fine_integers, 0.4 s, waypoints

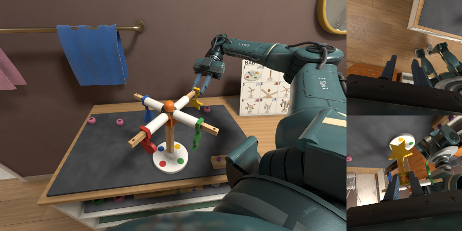R 404 -401 1073, -24 75 -61, -95 -30 1, 24. L 403 292 1161, 8 -4 -100, -50 -87 -1, 36. Base. Head -37 40. Camera 97 -51 1321, 62 -46 -64, -60 -80 0
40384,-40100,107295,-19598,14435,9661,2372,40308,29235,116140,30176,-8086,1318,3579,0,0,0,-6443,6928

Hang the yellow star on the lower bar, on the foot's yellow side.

38990,-39627,105307,-18505,13665,10813,9,40328,29255,116117,30178,-8085,1311,3579,4,5,0,-6453,6927
